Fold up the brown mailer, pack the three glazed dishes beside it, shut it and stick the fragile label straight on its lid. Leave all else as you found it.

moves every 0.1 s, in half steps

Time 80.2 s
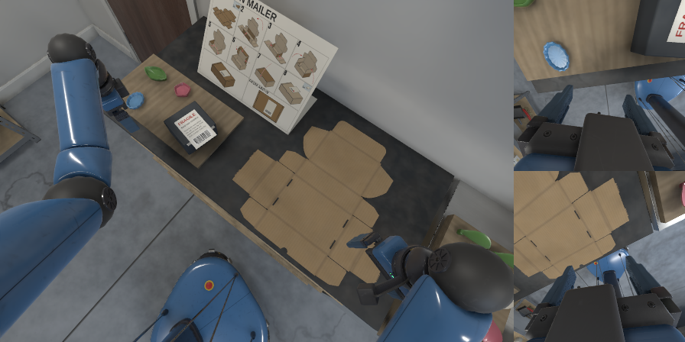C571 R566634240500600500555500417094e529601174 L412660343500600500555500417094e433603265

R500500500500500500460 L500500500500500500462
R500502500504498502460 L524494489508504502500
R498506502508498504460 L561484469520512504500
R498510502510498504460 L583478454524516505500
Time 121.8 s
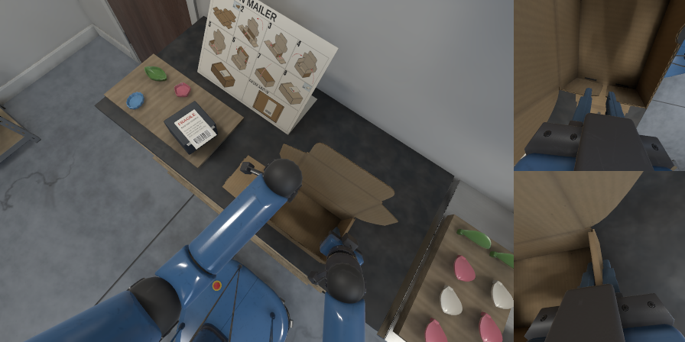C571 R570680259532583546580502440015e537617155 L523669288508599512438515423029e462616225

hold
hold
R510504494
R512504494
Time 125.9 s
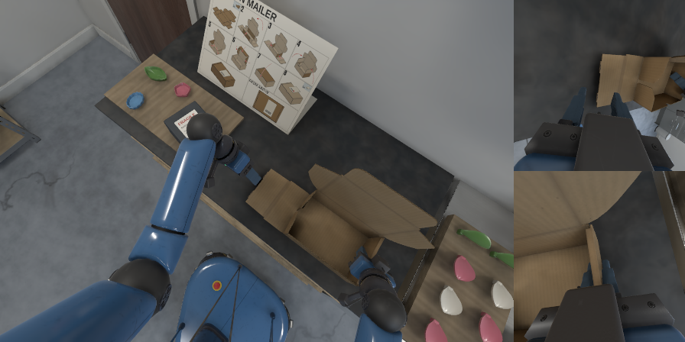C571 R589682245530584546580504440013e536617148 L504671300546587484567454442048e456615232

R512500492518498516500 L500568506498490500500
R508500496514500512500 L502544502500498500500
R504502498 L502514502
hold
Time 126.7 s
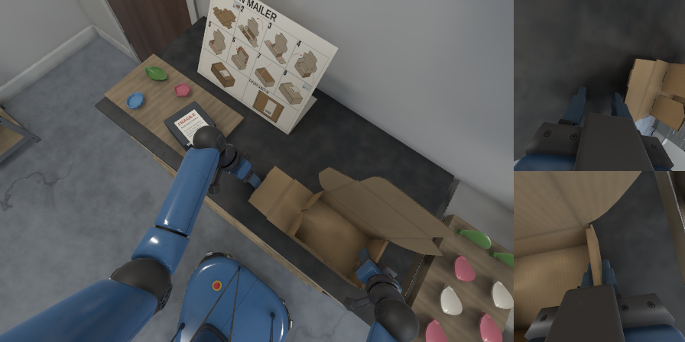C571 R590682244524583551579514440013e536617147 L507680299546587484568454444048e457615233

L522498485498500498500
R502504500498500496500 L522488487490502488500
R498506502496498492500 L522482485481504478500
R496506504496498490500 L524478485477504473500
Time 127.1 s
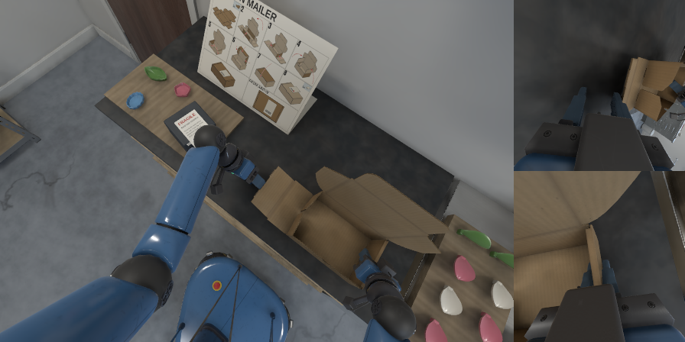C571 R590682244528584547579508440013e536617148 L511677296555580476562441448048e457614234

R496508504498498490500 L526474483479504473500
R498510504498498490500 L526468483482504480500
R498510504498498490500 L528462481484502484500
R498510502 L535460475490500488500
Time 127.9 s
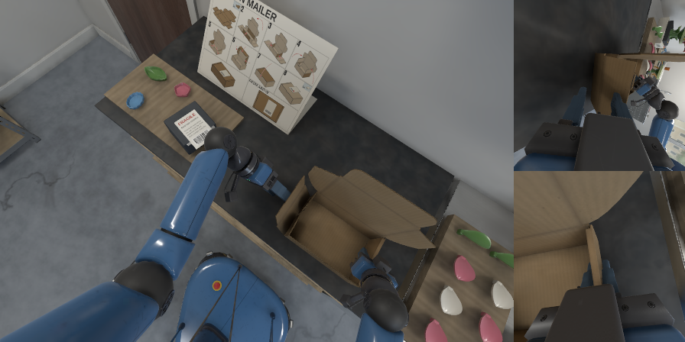C571 R590682244532584543580500441013e536617149 L527662283568564465548424456048e458615231

L551476465502498498500
L551488465504498498500
L553500467508498502500
L551510471518494508500
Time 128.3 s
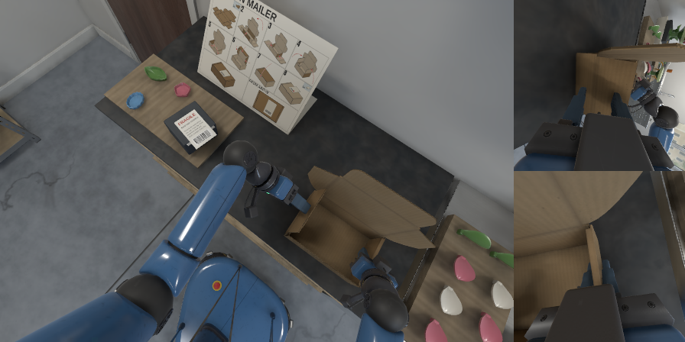C571 R590682245532584543581500441013e536617149 L539660276568567470551428453048e458616226

L545518477526492515500
L536522483532490521500
L530522489537490525500
L520522498541488525500
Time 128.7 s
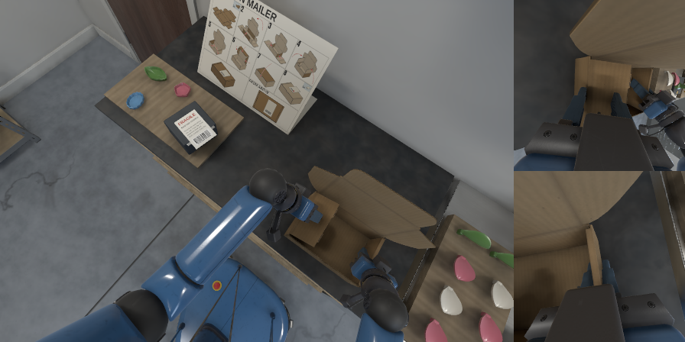C571 R590682245532584543580500441013e536617149 L546664272556582494565452441048e457616220

L510524508544488521500
L506530510544488519500
L504532510542488519500
L506536508534488517500
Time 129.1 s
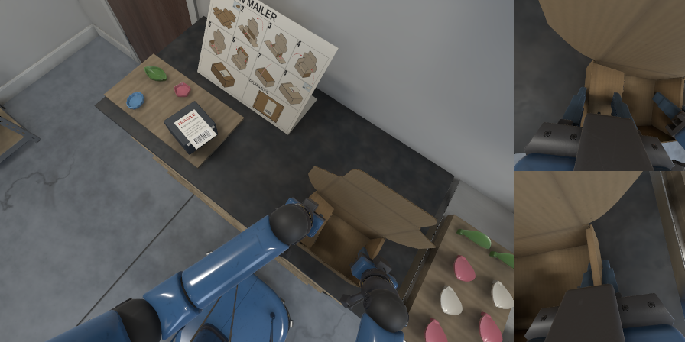C571 R590682245532584543580500441013e536617149 L547670274543586526576482437048e454617216

L506542506528490513500
L506546506526492513500
L506544504524494511500
L504528504514496506500
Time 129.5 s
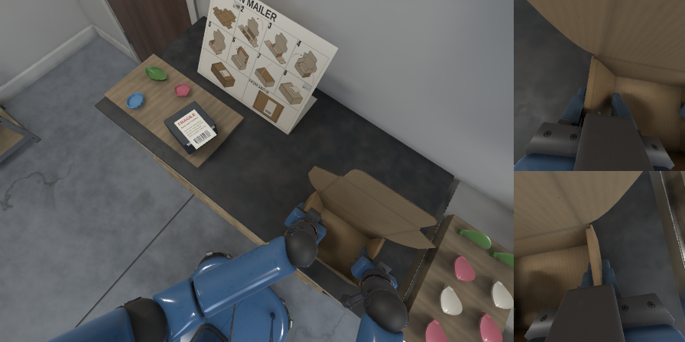C571 R590682244532584543580500440013e536617149 L549679274534583545580500440050e457617217

hold
L502506500
hold
L500504500498502502490
L496504504498500502490
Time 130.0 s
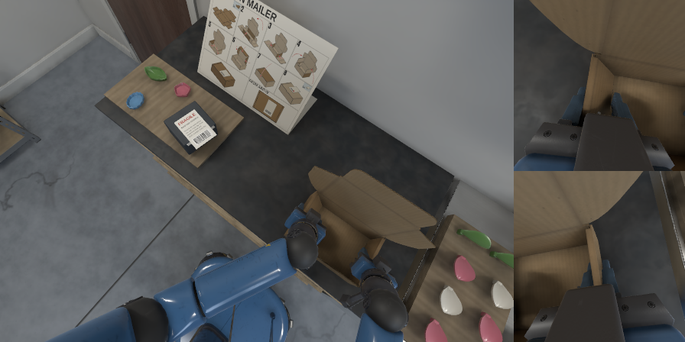C571 R590682244532584543580500440013e536617149 L549679274533583545580500440049e457617217

L492504508498500500490
L490504510500500500500
L490502512
L492502510500500500460
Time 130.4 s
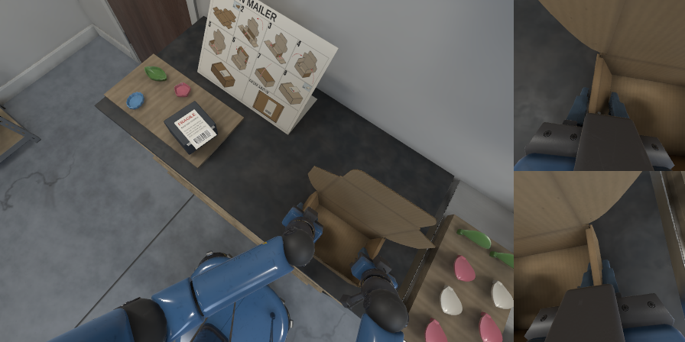C571 R590682245532584543580500441013e536617149 L547680276533583545580500440040e456617217

hold
hold
hold
R500510500504502498500
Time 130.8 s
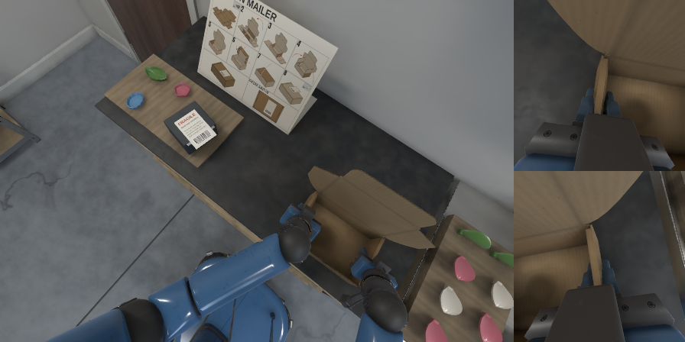C571 R590682245532584543580500441013e536617149 L546680277535583544580498440021e455617216

R502502502500500500500 L504500500500500500500
hold
hold
hold
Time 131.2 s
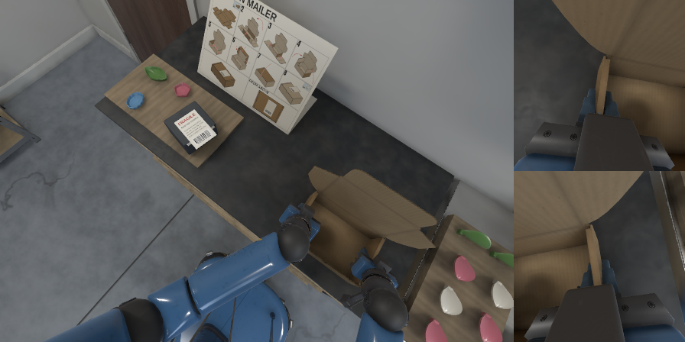C571 R590682245532584543580499441013e536617149 L546680277536583543580497440017e455617216

hold
R498504500504500498500 L500502500502500504500
R498508500506502498500 L496504502504500506500
L494504502
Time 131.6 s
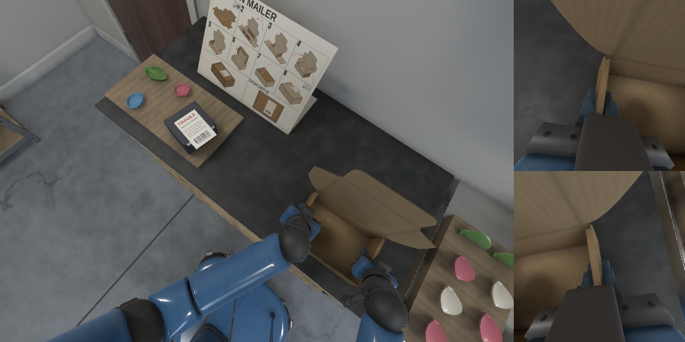C571 R590682244532584543580500440013e536617149 L546680277534583544580499440017e455617216

R498510498 L494502504
hold
hold
hold
L498510502502502502496
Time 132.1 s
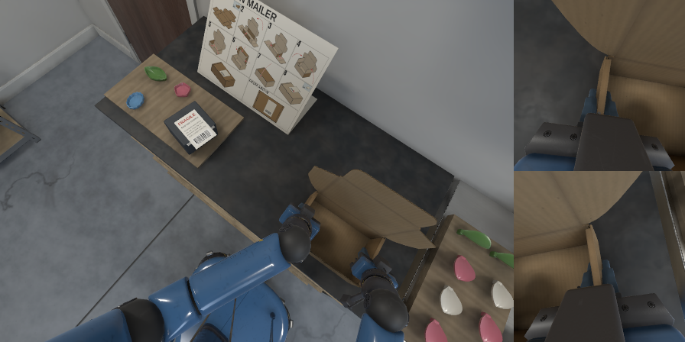C571 R590682245532584543580500440013e536617149 L545680277534583545580500440014e455617216

L498516502
L498522502
R498508500506500496500 L498530502
L498530502
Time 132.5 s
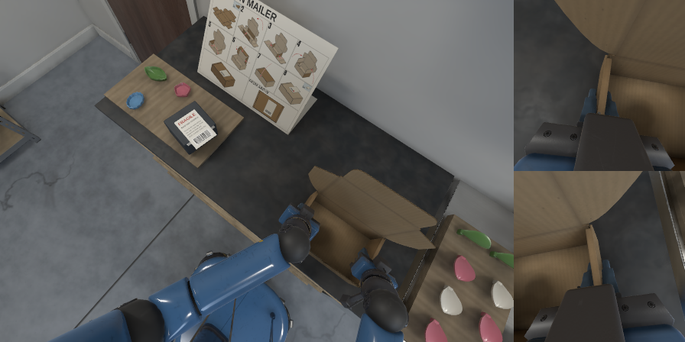C571 R590682244532584543580500440013e536617149 L545681277534583545580500440015e456617216

L498532500
L498534502
L498536502500500502506
hold
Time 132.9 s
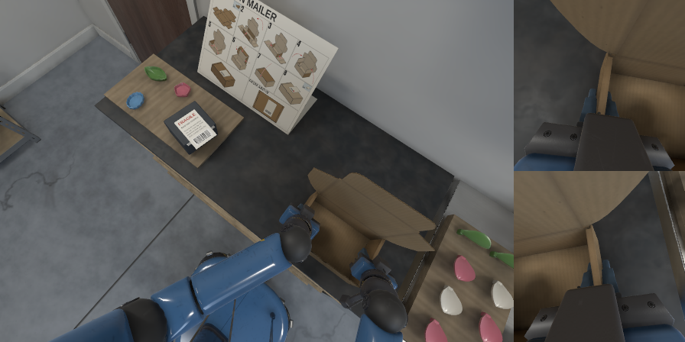C571 R590682244533584543580500440013e536617149 L545682277532584544580501440014e457617217

L498532504504500498500
hold
hold
L504502504500500500500
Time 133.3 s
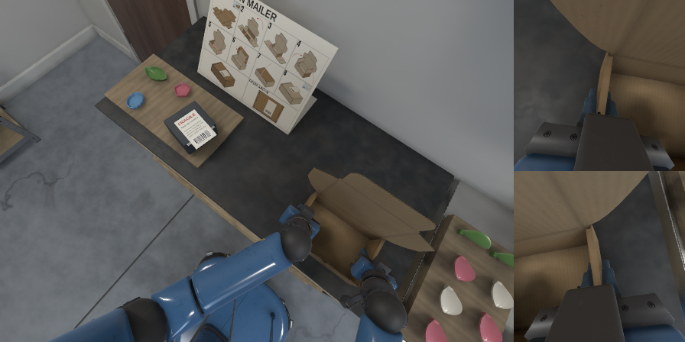C571 R590682244533584543580500440013e536617149 L545682277531585543580501440014e457617217

hold
hold
L502504502
L500500500500500500500
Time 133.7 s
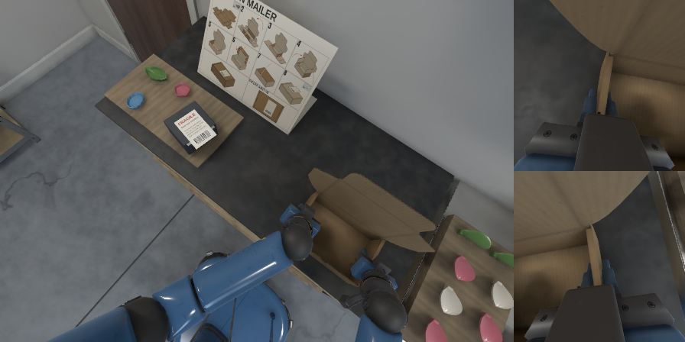C571 R590682244533584543580500440013e536617148 L545682277531585542580501440014e457617217

hold
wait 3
L500500502500500500500
hold
hold
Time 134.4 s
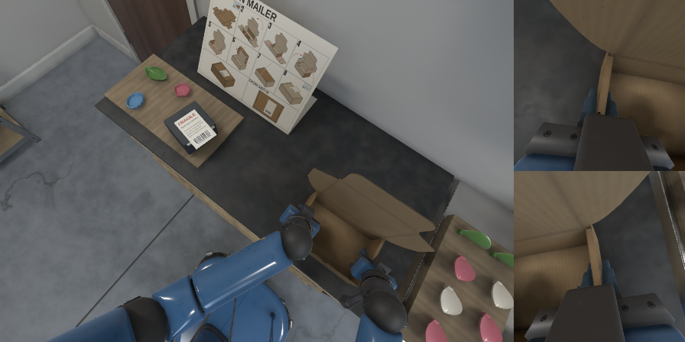C571 R589682244533584543580500440013e536617148 L545682277531585542580501440014e457617217

hold
L502502502500500500540
L502502502500500500540
L502500502500500500540
L502500502500500500540
L500502500500500500540
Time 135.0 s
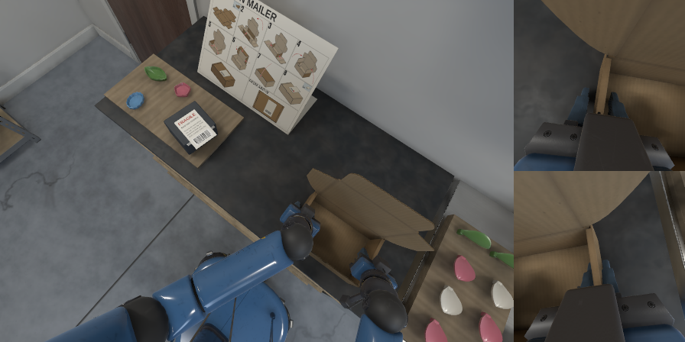C571 R589682244532584543580500441013e536617148 L545682277531585542580500440045e457617217

L500502500500500500540
L500502500500500500528
hold
hold
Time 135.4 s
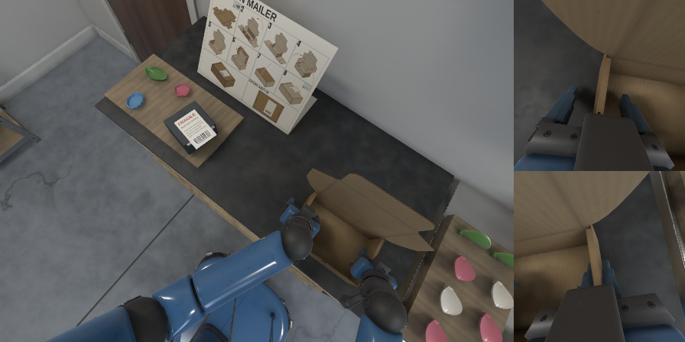C571 R589682244532584544580500441013e536617148 L545682277531585542580500440080e457617217

hold
L502502502504500498500
R500502500 L504500500508500496500
R500500502 L500488492506500496500
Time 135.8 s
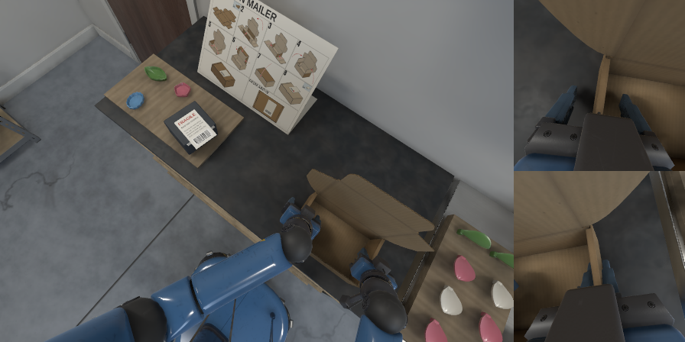C571 R589682244533583544580500441013e536617148 L545681277532584544580501440080e456617217

R500500502 L483454474
L469422461
R496500502 L461414459
R490502502 L453426477500498500500
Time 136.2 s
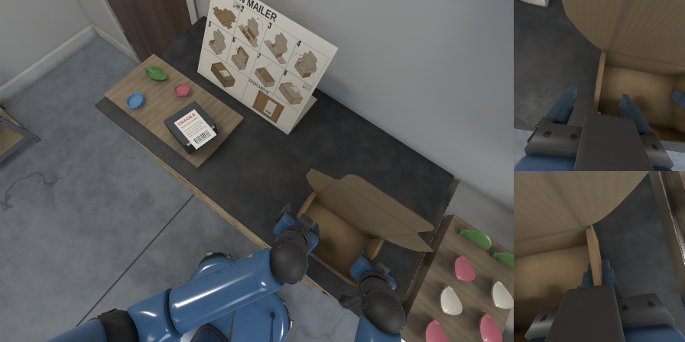C571 R589682245533583545580500440013e536617147 L538665269533583545580501440080e446617212

R490502502 L436452516496492502500
R490502500 L425476550494488504500
R490502502 L422488564492488504500
R490502502 L420492566492488504500
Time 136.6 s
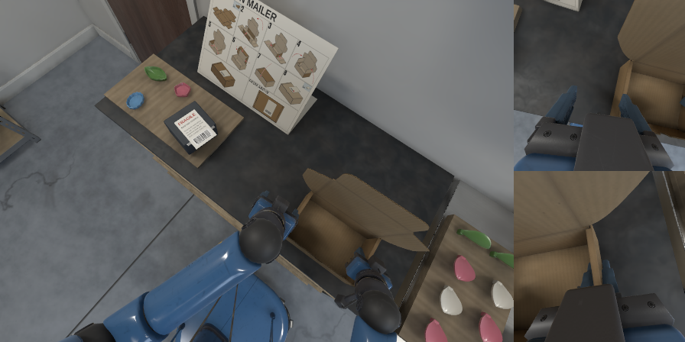C571 R586682245533583545580500440013e535617147 L522660279528586543585499447080e441616207

R490502502 L422492566494488504500
R490502502 L422494568494488504500
R490502502 L424494572494486504500
R490502502 L430494576494486504500
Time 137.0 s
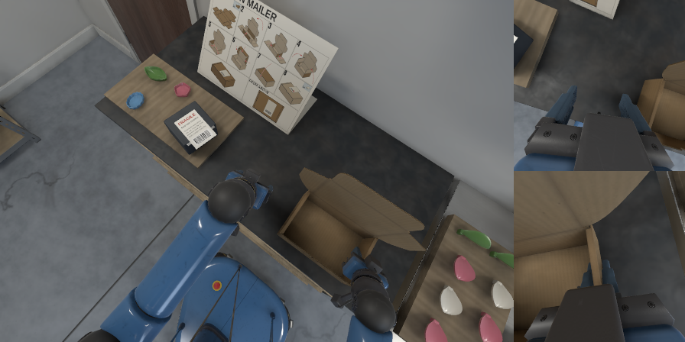C571 R584682245533583545580500440013e535617146 L505658294522589540589498455080e445616206

R490502502 L438494581494488504500
R490502502 L444494587494488504500
R490502502 L448496589494486504500
R490502502 L452496591494486504500
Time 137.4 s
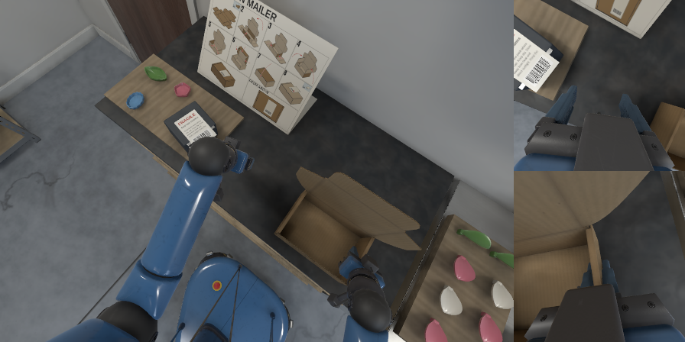C571 R582682245533583545580500440013e535617146 L492657313516591537593498464080e452617216

R490502502 L454496591492488504500
R490502502 L454496589492488504500
R490502500 L452496589494486504500
R490502500 L454494589494488504500
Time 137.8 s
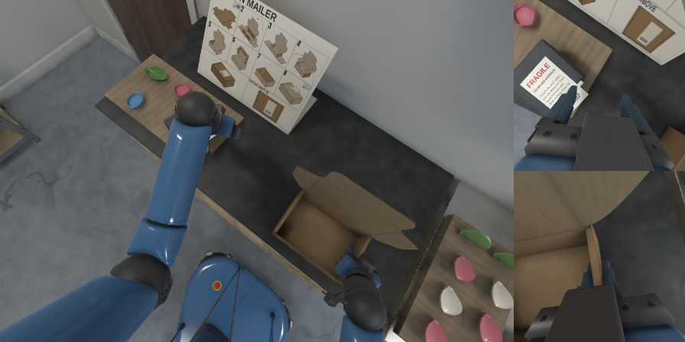C571 R580682246533583545580500440013e535617145 L482657333511594533596498473080e457614235

R490502500 L454494589494488504500
R490502502 L454494589494488504500
R490502502 L454494589494488504500
R490502502 L454496589494488504500
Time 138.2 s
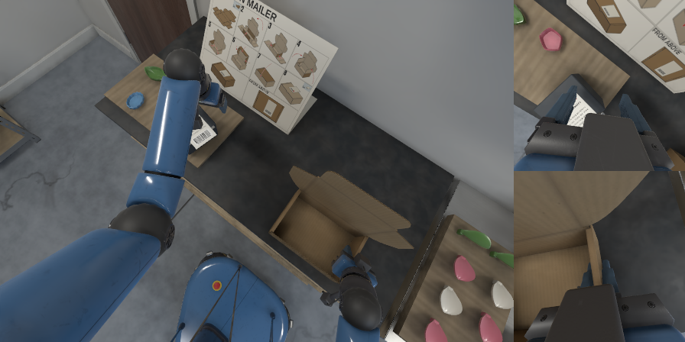C571 R577682246533583545580500440013e535617145 L472656353506596529598499481080e457607255

R490502500 L454496589494488504500
R492502500 L460494573494490504500
L479494538498494502500
hold
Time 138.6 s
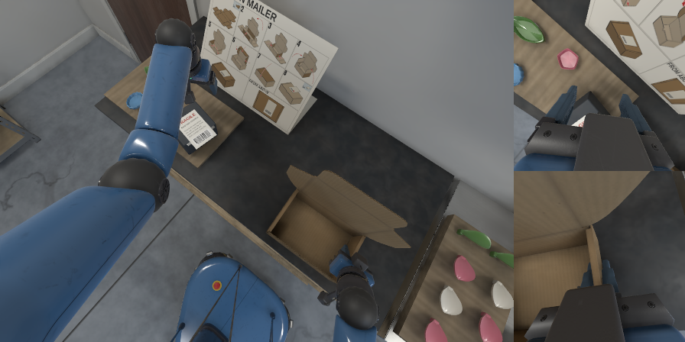C571 R576682247533583544580500441013e535617145 L465655366503597525599501487080e456597271

R500502498
hold
hold
hold
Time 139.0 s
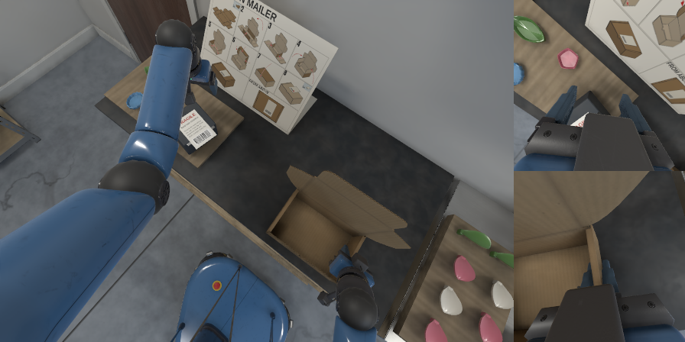C571 R576681246533583545580500440013e535617145 L465655366502597526599501487080e456597271

L502502502
L502502502
hold
hold
B500502500
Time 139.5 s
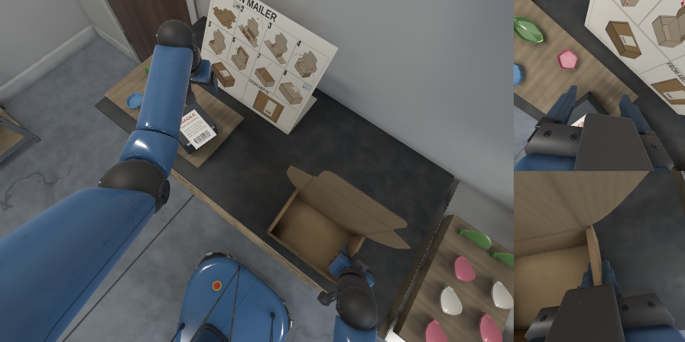C571 R576681246533583545580500440013e535617145 L465655366502597526599501487080e457597271

B500510500
B499521500
B499532500
B499539500
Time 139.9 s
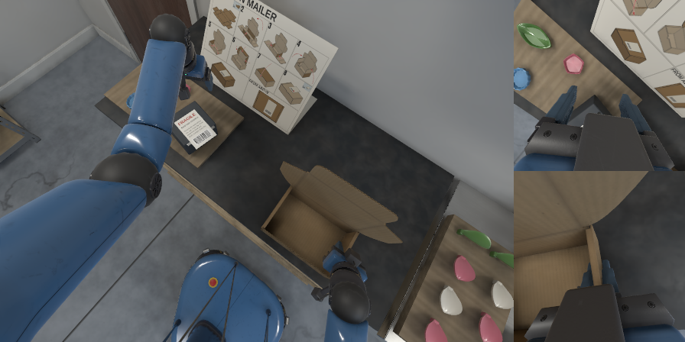C571 R570682250532583545581501441013e528617150 L460654370502596526599501487080e450597276

B499542500
B499540500
B499533499
B500522499
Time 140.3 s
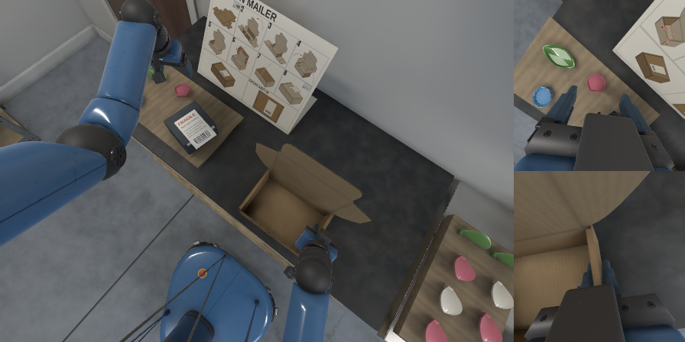C571 R555681262534583544580499440013e514617160 L445656381503597526599500487080e436597287

B500510500
hold
hold
hold
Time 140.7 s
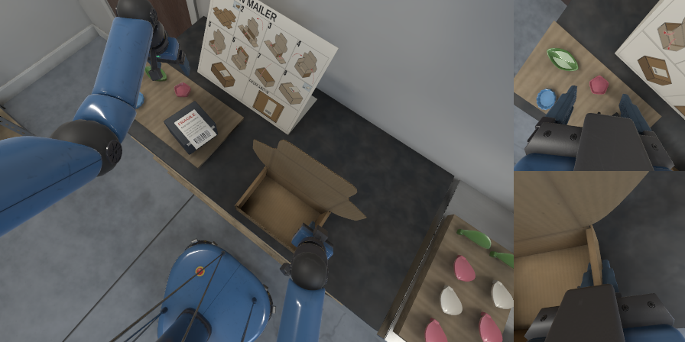C571 R553682263533583544580500440013e512617162 L443655383502597526599501487080e434597288

hold
hold
R498500502500500500500
hold
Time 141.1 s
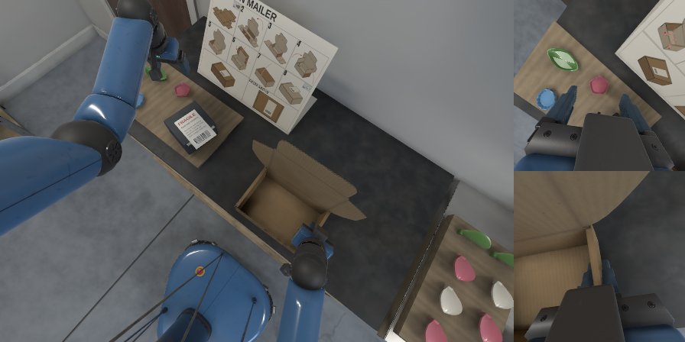C571 R553682263533583544580500440013e512617162 L443655383503597526599501487080e434597288

hold
hold
R502498500500500500521 L500502500
L500508500
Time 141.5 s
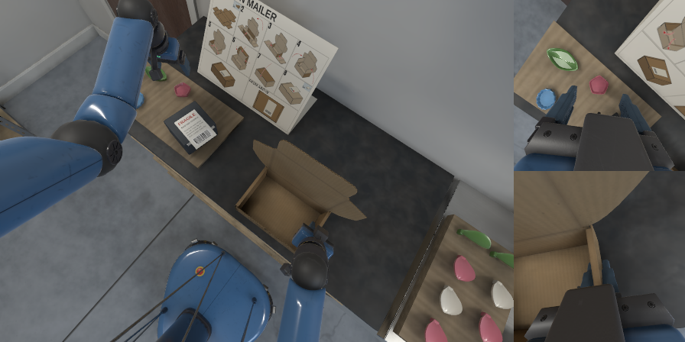C571 R553682263533584544580500440013e512617162 L443655383502597526599501487080e434597288

L500512500
L500512500
R500500498 L502510502
L502508500
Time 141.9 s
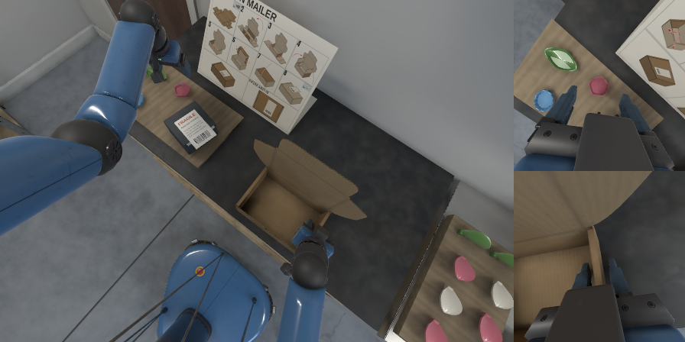C571 R553681263533584544580500440034e512617162 L443658383503597526599501487080e434597289

L500508500
L500510500
L500510500
L502510500
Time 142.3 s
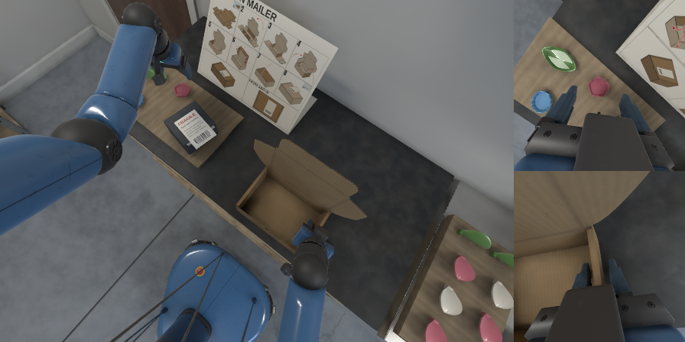C571 R553681263533584544580500440034e512617162 L443660383502597526599501487080e434596289

L502510502
R502500498 L500510502
L500510500
L500510500
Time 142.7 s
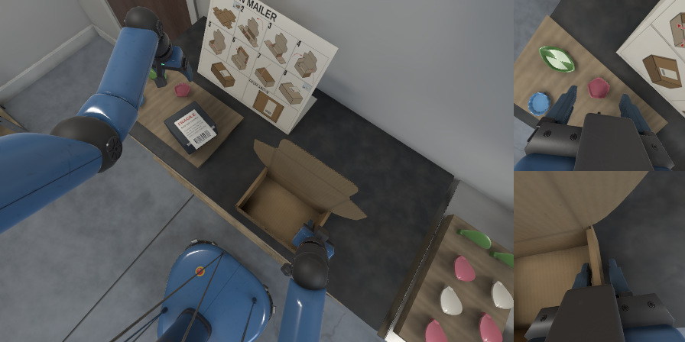C571 R553681263533584544580500440034e512617162 L443663384503597526599501487080e434596289

L500510500
L500510500500500498500
L502510500
L502510500
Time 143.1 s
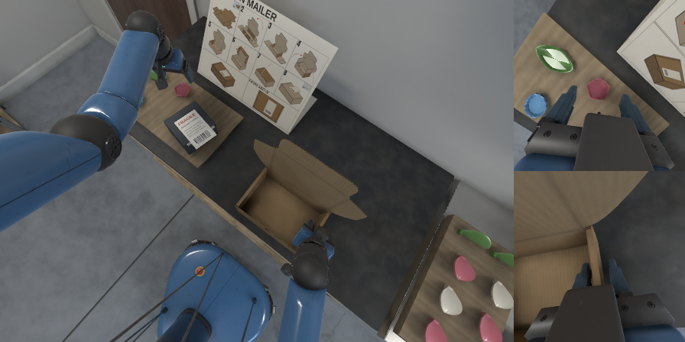C571 R553681263533584544580500440034e512617162 L443665384503597526599500487080e434595290

L500510500
R500498498 L500510500
R496488492 L500510500
R490474486 L502508500
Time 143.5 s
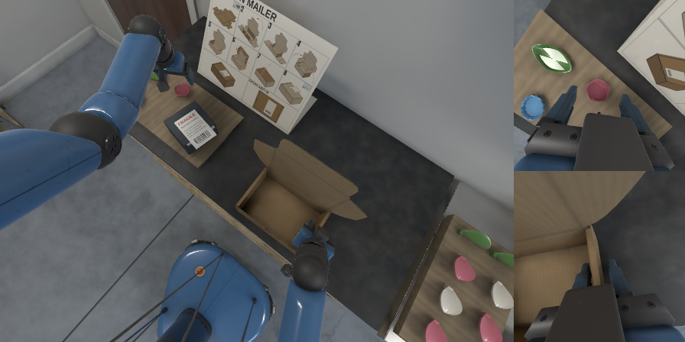C571 R553680262533584544580500440034e512617161 L444668384503597526599500487080e434595291

R481450474 L502508500500498500500
R471430463 L500508500
R469426459 L500508500
R473432463 L500508498
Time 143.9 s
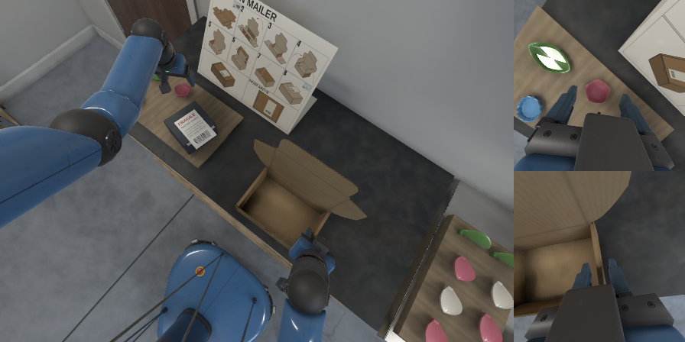C571 R548667255533583544580500440034e510616151 L444670384503597526599500488080e435594292

R483456478 L500506500
R494482492
R498496498
hold
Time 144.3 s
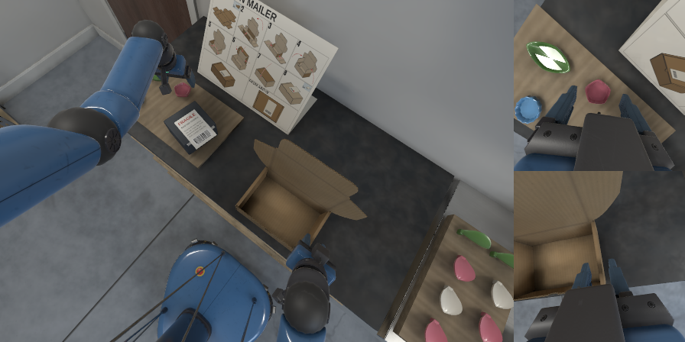C571 R545661252533583544580500440034e510615148 L444671384503597526599500488080e435594292

hold
hold
hold
hold
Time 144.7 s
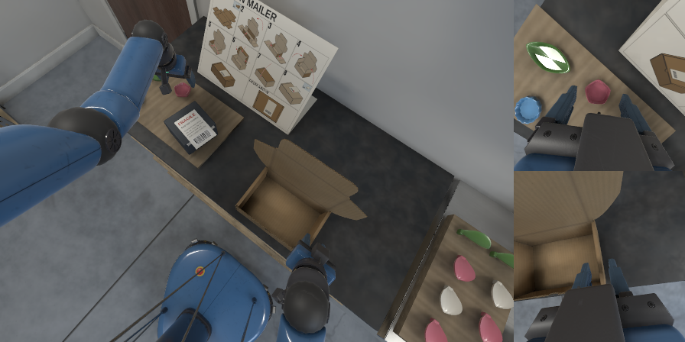C571 R545661252533583544580500440034e510615148 L444671384503597526599500488080e435594292

R500498498 L500498498
R500498496
hold
L500498498
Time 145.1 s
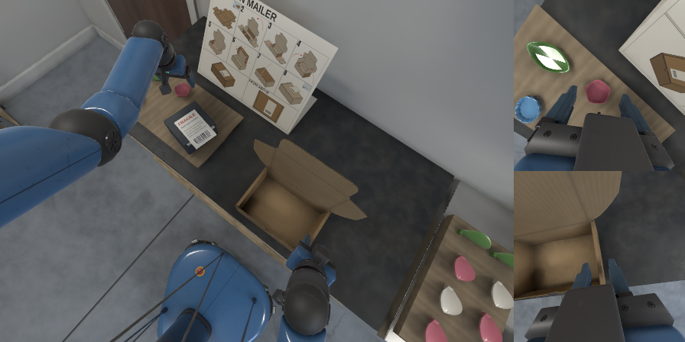C571 R545661251533584544580500440034e509615147 L444671384503597526599500488080e434594292

hold
hold
R532492483502488508500 L500512500
R565484468506476516500 L500526500
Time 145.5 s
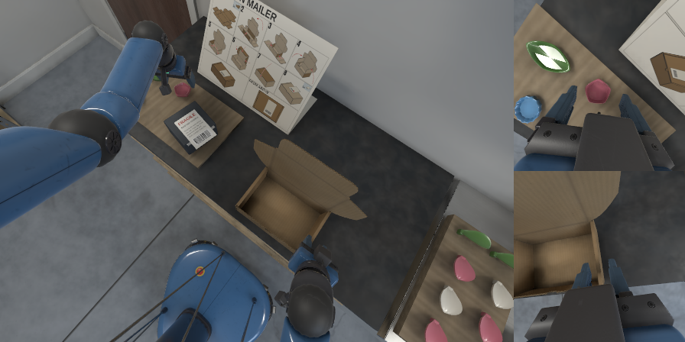C571 R548660250529584546582502443034e508615147 L444672384503597526599500488080e435594292

R575480462508474518500 L500526500
R573480462506474516500 L500520500
R575478464506472516500 L500518500
R577478464508472518500 L500520500
